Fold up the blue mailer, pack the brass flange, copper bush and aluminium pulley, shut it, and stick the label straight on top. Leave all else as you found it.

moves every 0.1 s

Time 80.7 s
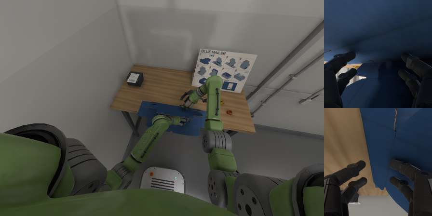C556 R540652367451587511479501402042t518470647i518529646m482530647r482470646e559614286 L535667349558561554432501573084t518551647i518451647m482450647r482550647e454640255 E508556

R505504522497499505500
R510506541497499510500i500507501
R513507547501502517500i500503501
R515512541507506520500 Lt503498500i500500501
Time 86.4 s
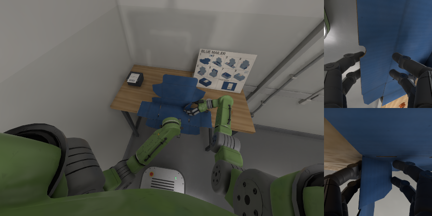C556 R549666368418553521478505403048t518470647i518534644m482533646r482468646e571621286 L527669328526590534511462592050t518534646i518468647m482465647r482532647e457636258 E508556

Rm500500501r500501500 L503479520480505493500
Rr500501500 L504481525480505492500
Rr500501500 L505483530480505493500m500506499
Ri500496502r500501500 L506484535482505494500m500508499
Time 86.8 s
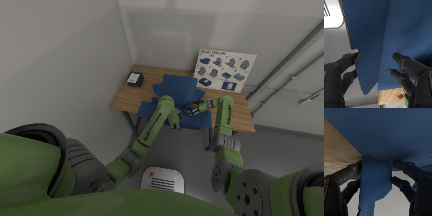C556 R549666368418553521478505403048t518469647i518534644m482533647r482468647e571621286 L529661336537593506516487598052t518534646i518467647m482459647r482534647e466630273 E508556

Rt500500499r500501500 L506485539486505496500m500510499
Rr500501500 L506490541493503497500m500512499
Rr500500499 L507497539500499497500i500503499m500511499
Rt500503500i500492502m500496499r500503499 L506509532508496498500i500505499m500510498
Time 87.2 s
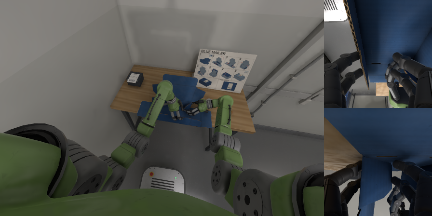C556 R549666368418553521478505403049t518469646i518534644m482533647r482468647e571621286 L531657348541591493520498598057t518534646i518461647m482464647r482534647e472623290 E508556

Rt500505500i500488501m500493499r500507499 L505517524513494499500i500507499
Rt500506499i500487501m500492498r500508499 L503515515510495499500i500509499m500503499
Rt500504499i500489501m500495499r500506499 L501508505503498500500i500510499m500496501
Rt500503500i500492502m500499500r500504500 L500501495494503500500i500515499m500494501
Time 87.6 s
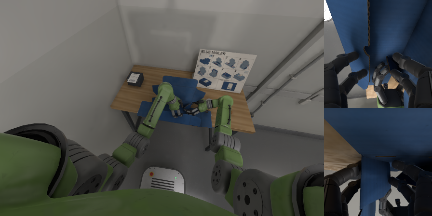C556 R549666368418553521478505403047t518470646i518533644m482528646r482470646e571621287 L533660356542590506514487598060t518534646i518458646m482471645r482534647e472626289 E508556

Rt500502500i500493502m500502501r500502500 L498496485488506500500i500515499m500495501
Ri500494502m500503501r500501500 L494501471487506500500i500513499
Rt500501500i500494502 L489511460489506500500
Rm500502500r500499500 L474517467493504499500i500506500
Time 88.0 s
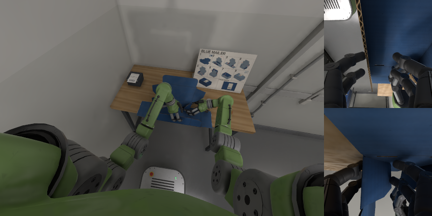C556 R549666367418554521478504402048t518470647i518535645m482530646r482470646e571621286 L530659345542590490520501598047t518534646i518471645m482467646r482534647e469625285 E508556

Rt500500499i500494502m500502500 L459516483497501498500i500500501
L449511499498500498500i500494501e478510483
Ri500495502 L445507508499500498500i500492501e481505492
Rm500501500 L444504514498500498500e483501499
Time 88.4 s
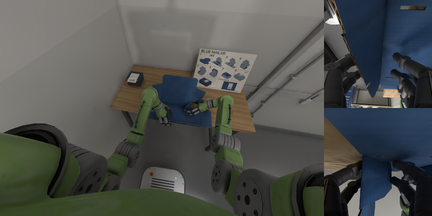C556 R549666368418554521479505402048t518469646i518534644m482532646r482469646e571621286 L510663340545588487522503597049t518534646i518470646m482466646r482534647e461629279 E508556

Rt500502500i500493501m500498499r500502499 L444501515497500497500
Rt500503500i500491501m500496499r500504499 L445498515496501497500
Rt500504500i500490501r500505499 L449494515495501498500
Rt500503500i500491502r500504500e497509494 L468495511496500499500e491482511
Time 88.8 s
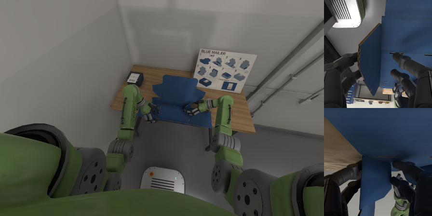C556 R549666368418554521479505402048t518470646i518534644m482531646r482469646e571621286 L490663345549586483523506597052t518534646i518466647m482466646r482534647e454625282 E508556

Rt500502500i500492502m500499500r500502500 L489499505
Rt500501500i500493502m500501500r500501500
Ri500494502
Rt500501500m500502501r500499500
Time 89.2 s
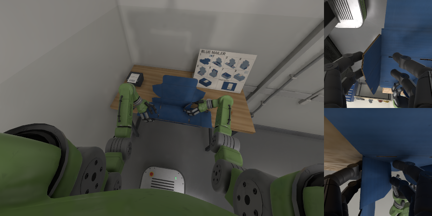C556 R549667368418554521478505402048t518470647i518534644m482531646r482469646e571621286 L484662346550585481523508597052t518534646i518466647m482466646r482534647e453623283 E508556

Rt501500500i500495502
L501502504
L502503505
L502504505
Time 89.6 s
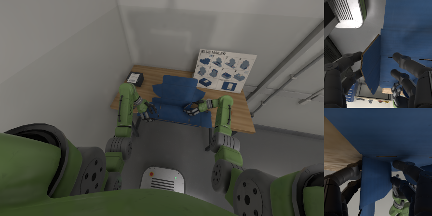C556 R549667368418554521478505402048t519470647i518534644m482532647r482468646e571621286 L484662347549585481523508597052t518534646i518466647m482466646r482534647e454623284 E508556

Rt499500500m500501500 L502503504
hold
hold
L489503515504498501500
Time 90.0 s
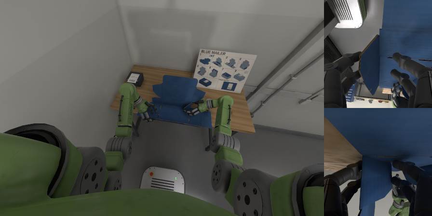C556 R549667368418554521478505402048t518469647i518534644m482533647r482468646e571621286 L484662347549585482522508597052t518534646i518466647m482466646r482534647e454623284 E508556

L481504529508497501500e494503509
L491504539507498500500
Rm500499500 L508503541503499499500
L525502532501499501500m500503500
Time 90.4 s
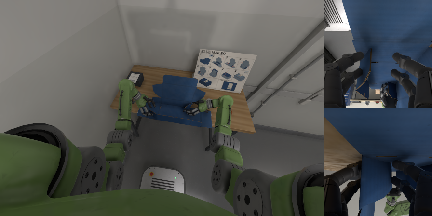C556 R549666367418554521478505402048t518469647i518534644m482533647r482468646e571621286 L483663362550586489520500598052t518534646i518466647m482462647r482534647e453623292 E508556

Rt500501500i500495502r500501500 L536501519501499503500
Ri500494502m500498500 L542501502501500504500m500506500
L540501492501500503500m500506500
Ri500494502m500499500 L525502492500499502500
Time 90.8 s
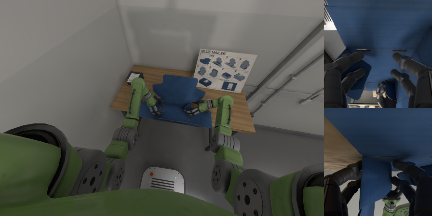C556 R549666367418553521478504402048t518469647i518534644m482532647r482468646e571621286 L498663362546588490520500598052t518534646i518466647m482468647r482534647e458622294 E508556

Ri500495502 L506501499
L481500509
L461499517
L451498521500500500500m500499499
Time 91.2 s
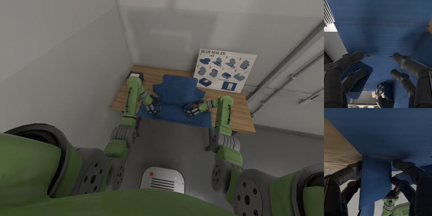C556 R549666367418553521478504402048t518469647i518534644m482532647r482468646e571621286 L488662365546588490520500598052t518534646i518466647m482469647r482534647e456621296 E508556

Rm500501500 L454498521m500498500
Rr500500501 L471499514m500497500
hold
hold
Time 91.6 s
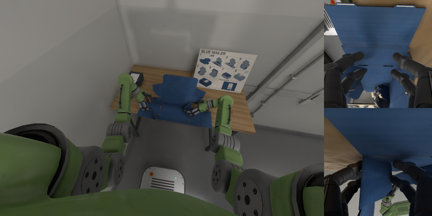C556 R549666367418554521478504402049t518469647i518534644m482533647r482468647e571621285 L478662369546588490520500598052t518534646i518466647m482467647r482534647e452619300 E508556

hold
Rr500500499
L499502506
L489501525499498500500
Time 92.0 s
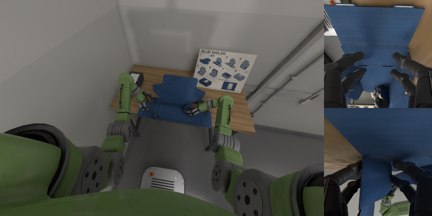C556 R549666368418553521478504402048t518469647i518534644m482533647r482468646e571621286 L477662371546588491520500598052t518534646i518466647m482466647r482534647e452619301 E508556

L482501544498497500500
L495503546498498498500
Rm500499500r500501500 L514507535499499497500
L525508509501500497500
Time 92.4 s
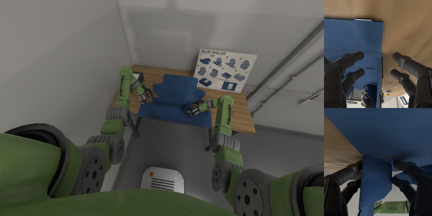C556 R550666367418554521478504402049t518470647i518535644m482533647r482468646e571621285 L478663386549586489518503598052t518534646i518466647m482466647r482534647e450610316 E508556

L526505485502501497500
L519503465
Rt500498500i500496503 L511500457501501499500
Rm500498500 L516500459500501501500
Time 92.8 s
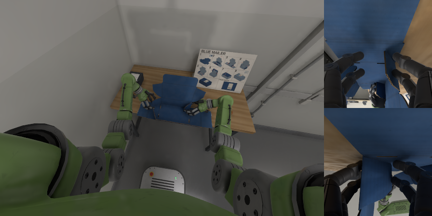C556 R549666367418554520479504402049t518469647i518534644m482533647r482468646e571621286 L484663371551586491519499598052t518534646i518466647m482466647r482537647e453618304 E508556

Ri500496504 L528500468500501503500
Ri500496504 L539502483502498504500r500497499
Ri500495505r500500501 L543506495503495503500m500490502r500497499
L530504502503496501500m500494501r500497499
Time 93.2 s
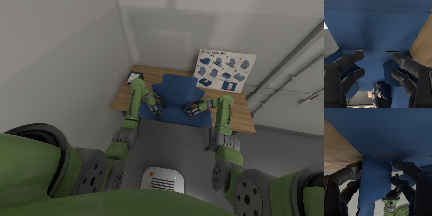C556 R549666368418554520479504402050t518468647i518534646m482532647r482467647e571621286 L498663365547588497514496599052t518534646i518466647m482466647r482533646e458623293 E508556

Ri500495504 L509501503500497501500m500496501r500499500
Ri500494504r500501500 L482495503493490504500
Ri500494503r500501499 L465487503486480508500t500497500i500503500m500502500r500498501
L470478503484469512500t500492500i500505500m500509499r500496500
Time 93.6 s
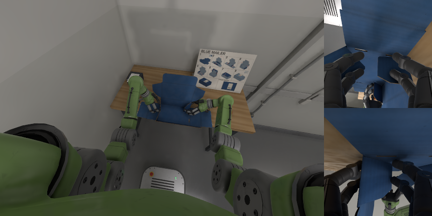C556 R550666367418554520479504402050t518468647i518534647m482532647r482467647e571621286 L490659365540591495493508599049t518532647i518467647m482465647r482531646e457621294 E508556

Rr500502499 L486473503485462516500t500495500i500505500m500512499r500495500
Ri500493503m500498500 L499474502487459517500t500495500i500505500m500505500r500495500
L505479501489458517500t500496500i500505500m500505500r500496500
Ri500493502 L508487501491456516500t500499500i500501500m500501500r500499500
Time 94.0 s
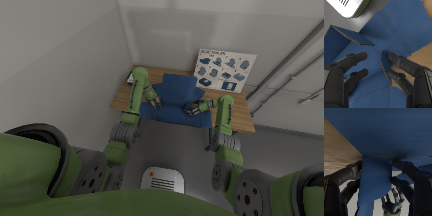C556 R549666368418554520479504402049t518468647i518533647m482532647r482467647e571621286 L488649364520598498436514575036t518525647i518473647m482474647r482526646e461611295 E508556

L510494502494455515500t500493499i500510498m500511498r500491498e514488500
L513499503497455514500t500499500i500502500m500501500r500498500
R497521498r500503500 L514501505498458513500t500495498i500508498m500507498r500493498
Ri500493501m500500499r500503499 L510502505499473508500t500502501i500498501m500497501r500502501
